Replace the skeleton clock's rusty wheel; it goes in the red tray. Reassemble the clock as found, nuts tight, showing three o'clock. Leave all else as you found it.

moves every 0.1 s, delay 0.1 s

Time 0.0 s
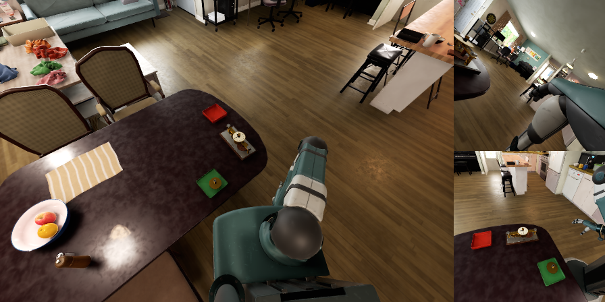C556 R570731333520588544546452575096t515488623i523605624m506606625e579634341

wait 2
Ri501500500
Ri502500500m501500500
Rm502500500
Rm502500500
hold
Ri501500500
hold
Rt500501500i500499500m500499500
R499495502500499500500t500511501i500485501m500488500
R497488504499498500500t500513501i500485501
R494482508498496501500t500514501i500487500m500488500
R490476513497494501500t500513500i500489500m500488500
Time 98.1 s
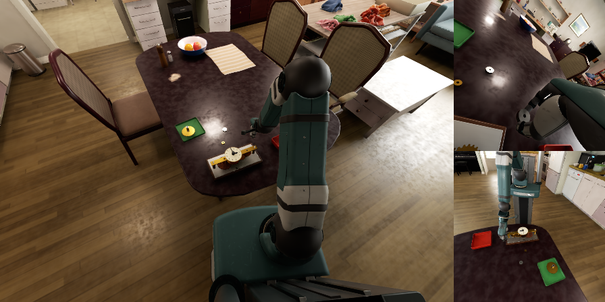C556 R536688405500600502500498600013t515527624i515565625m507545563e540556332

R495520543501499500500
R495522542
R495523541501499500500
R496522538
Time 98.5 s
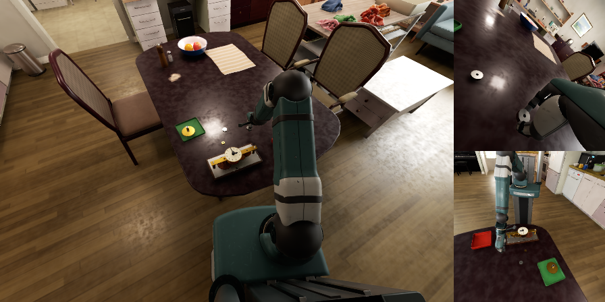C556 R534697423500600502499498600013t515527624i515565626m507545563e539570342

R497521533
R497519527
R497517522
R498515516
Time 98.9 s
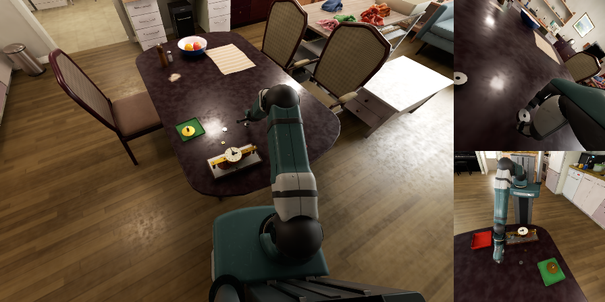C556 R533705437500600502498498600013t515527624i515565626m507545563e538585349

R499513510
R500509505t502508498i501491497
R500506501t501505499i500494498
Rt501504499i500496499m500499502
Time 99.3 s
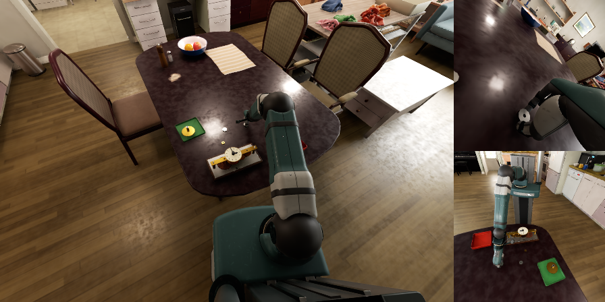C556 R532710441500600503498497600013t516527624i515564625m507545563e538593352

Rm500499503
Rm500499503
Rt500505499i501495499
Rt500504499i501496499
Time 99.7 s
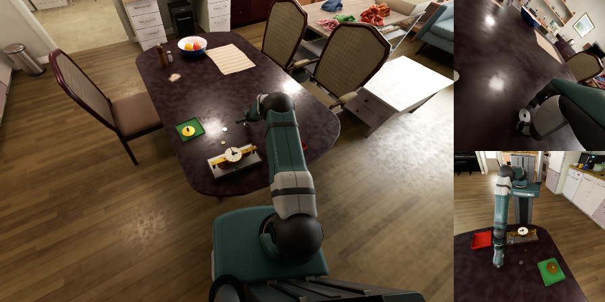C556 R532711441500600503498497600013t516527624i515565626m507544565e538593352

Rt500501500i500499500m500500499
Rt500499500i500501500
Rt500497500i500503500
Rt500495500i500505500
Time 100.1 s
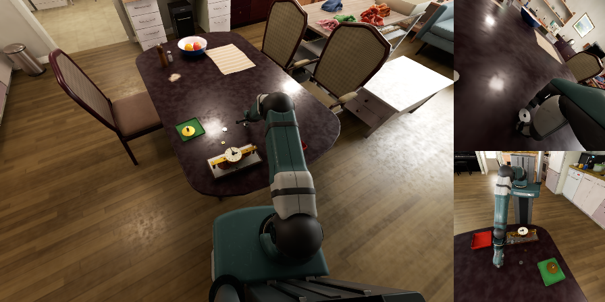C556 R532711441500600503498497600015t516526624i515567626m507544565e538593352

Rt500492500i500509500m500501503
Rt500495500i500506500m500500506
Rt499497500m500500506
Rm500500505
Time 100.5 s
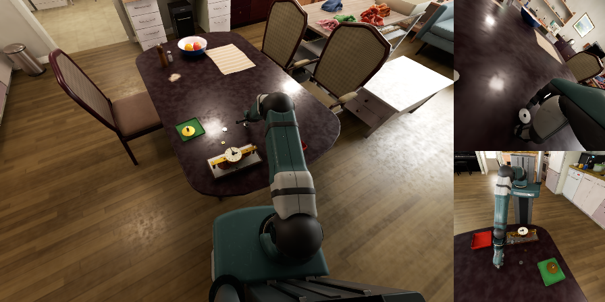C556 R532711441500600503498497600025t516519624i515574626m507544569e538593352

Rm499500504
R500499500
R500494500
R500489500
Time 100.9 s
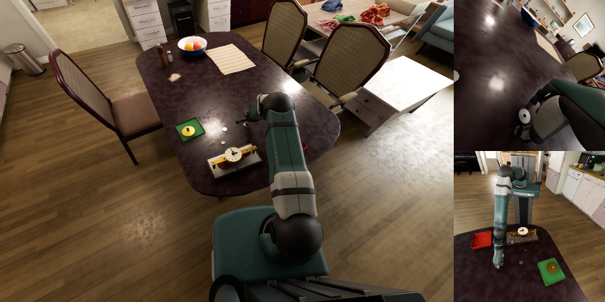C556 R532710441500600503498497600026t515519624i515575626m506544573e538593352

R500487500
R500488500
R500492500
hold
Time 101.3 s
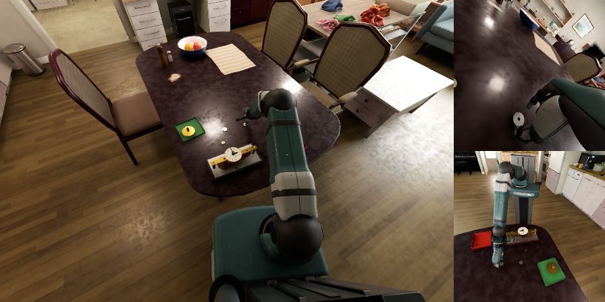C556 R532705441500600503498497600026t515519624i515575626m506544574e538589351

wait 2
Ri500501500m500500501
Rt500493501i501509501m500501510
Rt500482501i504519501m499513534
Rt500474500i504522500m498543548
